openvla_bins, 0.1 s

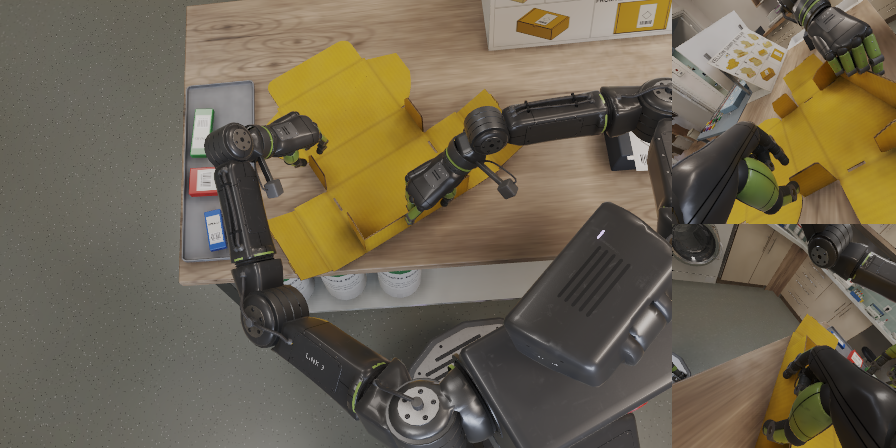R 176 -25 1335, 3 37 93, -87 47 -16, 40, tips 15 9 125, 15 84 125, 7 43 73, -10 41 66, -21 39 60. L -48 -133 1346, 20 25 95, -81 59 2, 13, tips 15 -26 124, 16 -65 125, 6 -44 74, -10 -41 65, -21 -39 59. Base. Camera 2179, -10 -32 -94

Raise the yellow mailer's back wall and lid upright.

128 128 128 128 128 128 70 128 133 128 128 124 128 128 128 126 128 128 127 128 128 126 128 128 128 128 128 128 38 128 132 129 127 123 129 128 128 128 128 129 129 128 128 128 128 128 128
